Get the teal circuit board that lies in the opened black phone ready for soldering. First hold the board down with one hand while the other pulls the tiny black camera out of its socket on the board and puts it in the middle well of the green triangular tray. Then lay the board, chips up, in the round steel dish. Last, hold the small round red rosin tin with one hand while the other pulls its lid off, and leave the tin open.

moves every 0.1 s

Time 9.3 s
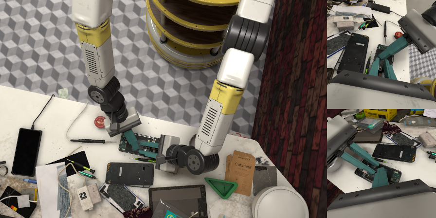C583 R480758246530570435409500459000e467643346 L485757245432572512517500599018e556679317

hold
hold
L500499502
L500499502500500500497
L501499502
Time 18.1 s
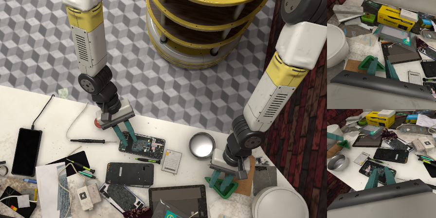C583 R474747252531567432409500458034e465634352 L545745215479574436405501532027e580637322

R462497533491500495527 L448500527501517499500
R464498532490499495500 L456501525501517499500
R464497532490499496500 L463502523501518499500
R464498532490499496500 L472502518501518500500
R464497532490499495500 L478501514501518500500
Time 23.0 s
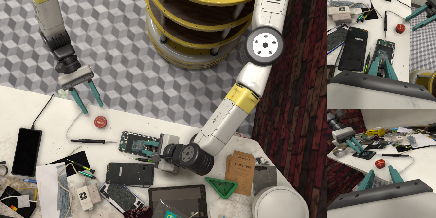C583 R442757279539541418410500457050e434651372 L488758246443581511518500598021e571689315

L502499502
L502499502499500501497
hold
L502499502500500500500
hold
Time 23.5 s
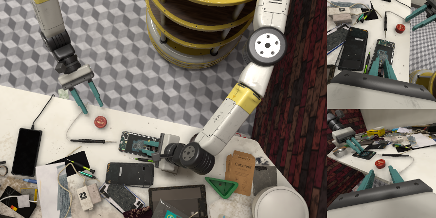C583 R442757279539541418410500457050e434651372 L488758246442581510518500598018e572689314

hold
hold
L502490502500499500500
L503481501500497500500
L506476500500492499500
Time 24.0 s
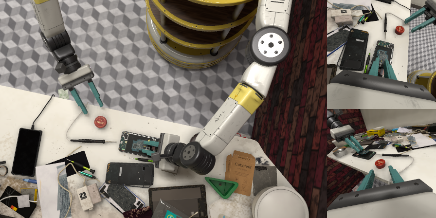C583 R442757279539541418410500457050e434651372 L488755246442581509516500599018e575687314

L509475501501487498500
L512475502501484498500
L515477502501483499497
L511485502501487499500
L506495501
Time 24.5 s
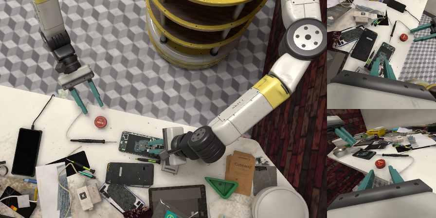C583 R442757279539541418410500457050e434651372 L494743246444583495489499599016e592674313

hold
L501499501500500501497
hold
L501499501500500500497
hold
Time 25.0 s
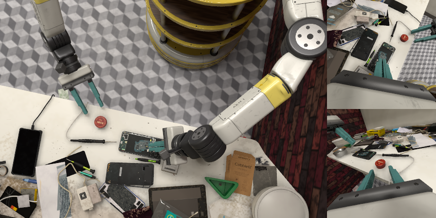C583 R442757279539541418410500457050e434651372 L494743246444583495488498599002e593674313

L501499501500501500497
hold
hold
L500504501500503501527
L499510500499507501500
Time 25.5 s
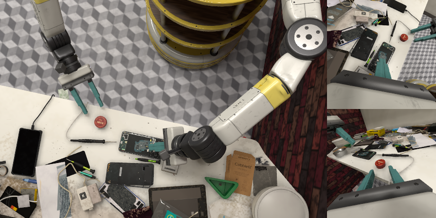C583 R442757279539541418410500457050e434651372 L494744246444583497491498600000e592675313

L498516500499511502500
L498518500499512502500
L499516500499510502500
L499511501499508502500
hold
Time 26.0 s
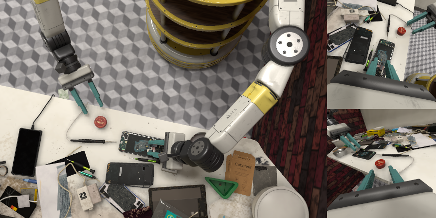C583 R442757279539541418410500457050e434651372 L493753246441581506510500599027e584685313

hold
L501499501
hold
L500500501
L497504502
L494509503499500499500
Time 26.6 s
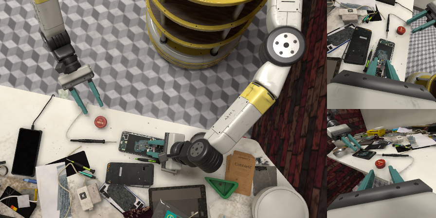C583 R442757279539541418410500457050e434651372 L492754246441581507511500599027e582686313

L495509503
L498506502
L500505501
L501504501
L501502501
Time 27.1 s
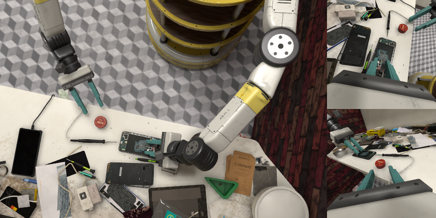C583 R442757279539541418410500457050e434651372 L490758246442581506511500599027e580688313

hold
hold
hold
L501500502500500500497
hold
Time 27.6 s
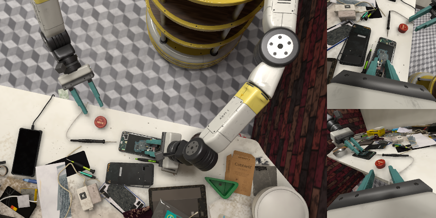C583 R442757279539541418410500457050e434651372 L490758246442581506511500599027e580688313

hold
L501499501500500500497
hold
L501500501500500500497
hold
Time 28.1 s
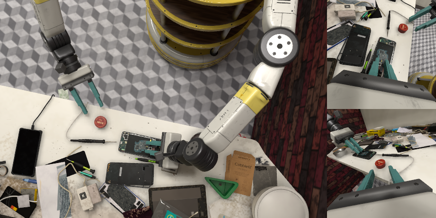C583 R442757279539541418410500457050e434651372 L490758246442581506511500599019e580688313

L501500502500500500497
hold
hold
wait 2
L502491501500499500500
L503482501500497500500
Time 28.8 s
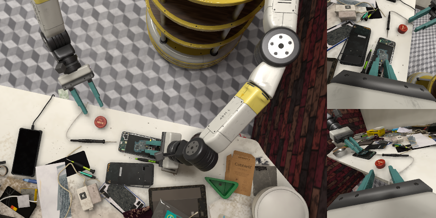C583 R442757279539541418410500457050e434651372 L491756246442581506510500600018e581688313

L505476501500493500500
L508476501501489499500
L512476501501485498500
L515477501501483498500
L518481501501482498500
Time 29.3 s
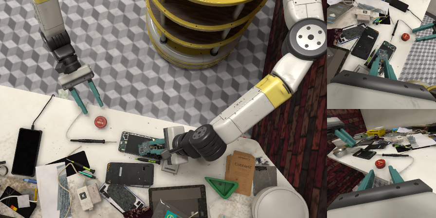C583 R442757279539541418410500457050e434651372 L496744246445583492484499599018e594675313

L520488502502482498500
L521494503502483498500
L523497503502483498500
L524499503502482498500
L526500503501482498500
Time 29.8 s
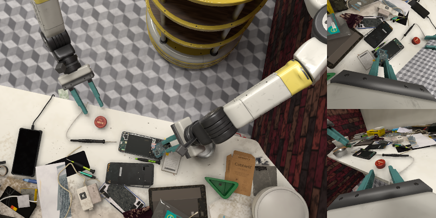C583 R442757279539541418410500457050e434651372 L508742247453586478452497588018e604659316

L525500503501482498500
L525500503502482498500
L525500503502482497500
L525500504502483497500
L524500504501483498500
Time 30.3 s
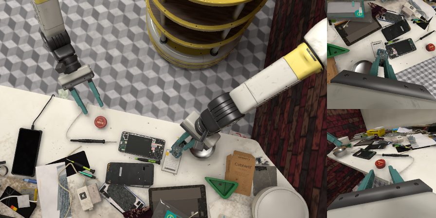C583 R442757279539541418410500457050e434651372 L521743249467588467426497567018e605644321

L526501504501482498500
L526500504502482497500
L525500504502482497500
L524500504501482498500
L522500504501484498500
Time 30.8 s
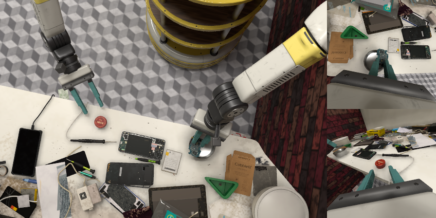C583 R442757279539541418410500457050e434651372 L535743250482590460408499539018e601632326

L518500503501488498500
L513500503501491499500
L508499502500495499500
hold
hold
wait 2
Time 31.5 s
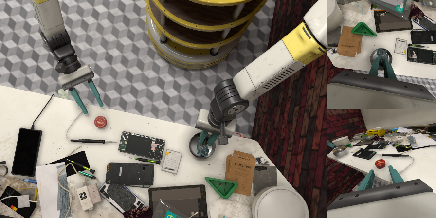C583 R442757279539541418410500457050e434651372 L539743251489591459404501528018e599628327

L500500501
L499500501
hold
hold
hold
L502510501500500501500
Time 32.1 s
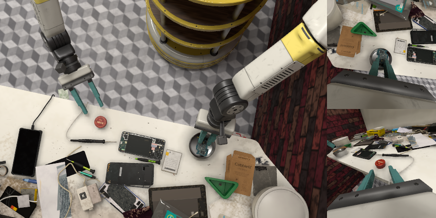C583 R442757279539541418410500457050e434651372 L539744251489591459404501529018e599629327

L502520501
L502522501
L501517501500500501500
L501512502
L501510502
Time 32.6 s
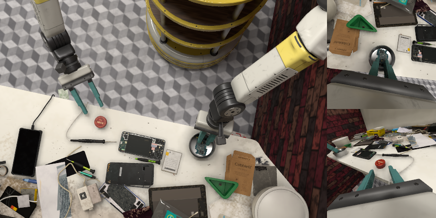C583 R442757279539541418410500457050e434651372 L539753251487591459404499528018e597634324

L501509501
L501508500
L501508501
L501508501500500500504
L501505501
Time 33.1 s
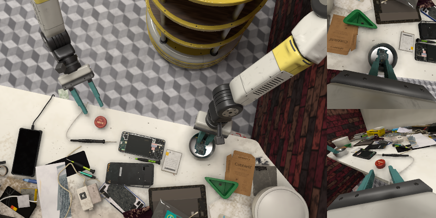C583 R442757279539541418410500457050e434651372 L539758251487591460404499528018e596637322

hold
hold
hold
hold
hold
L500489501
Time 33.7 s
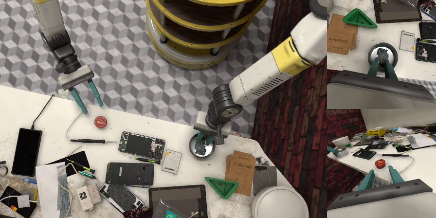C583 R442757279539541418410500457050e434651372 L539759251487591460404499528022e596637322

L500477501
L500466501
L496462502500502500534
L477471505499507501500
L456484508497513503500
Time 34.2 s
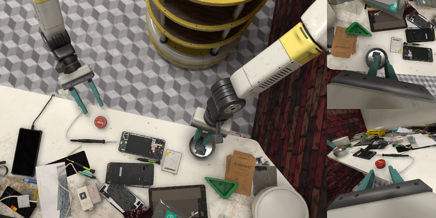C583 R442757279539541418410500457050e434651372 L532743252483590459407499535028e598629327

L445493510496517504500
L444498511496518503500
L442500512496518504500
L442500512496517504500
L443500512496517504500
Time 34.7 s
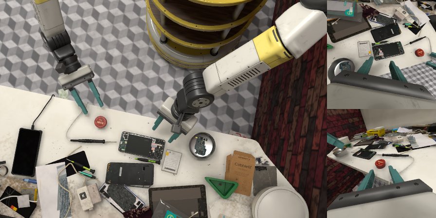C583 R442757279539541418410500457050e434651372 L500742258465585462423497564056e588634323

L443500512496518504500
L443500512496518504500
L443500512495518504500
L443500513496517504500
L445501513496516504500
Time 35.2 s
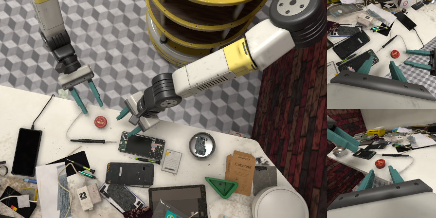C583 R442757279539541418410500457050e434651372 L468743264448580471449498586056e577647318

L447507512497513504500
L452513510498509503500
L464514508498505502500
L477512506
L490506503
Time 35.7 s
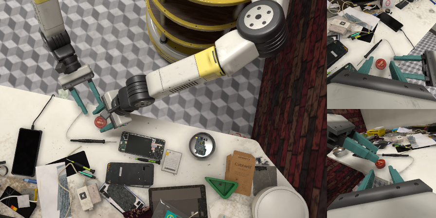C583 R442757279539541418410500457050e434651372 L448749268442577475460500592056e563661317

hold
L501498501500500500500
L501499501
L501499501
hold
hold
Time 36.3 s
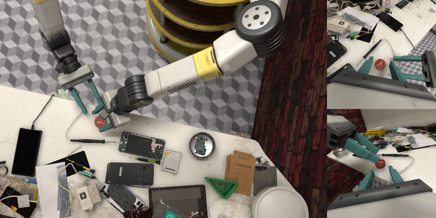C583 R442757279539541418410500457050e434651372 L447750268442578475460500592056e562662317

L502498501
hold
hold
hold
L498506500
L495512499
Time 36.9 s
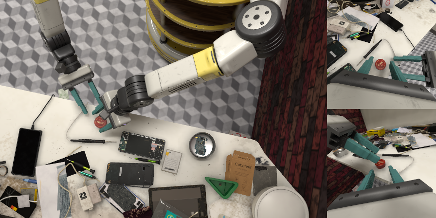C583 R442757279539541418410500457050e434651372 L447750268442578475460500592056e561663317

L495512500
L498509500
L500507501
L501506501
L501503501
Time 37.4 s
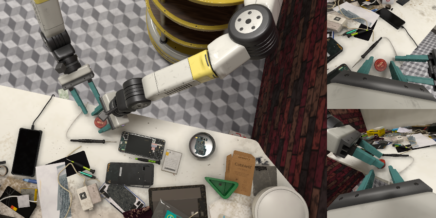C583 R442757279539541418410500457050e434651372 L445756267442578475460500592056e559667317

hold
hold
L501499501500500500460
L501499501500500500460
L501499501500500500460
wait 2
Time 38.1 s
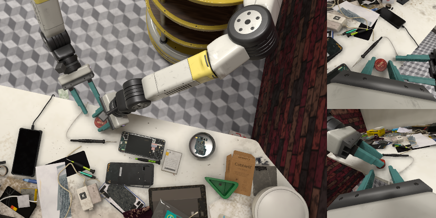C583 R442757279539541418410500457050e434651372 L445757267442578475460500592043e559668317

L501498501500500500460
L501498501500500500490
L501499502500500500490
L501499502500500500490
hold
hold
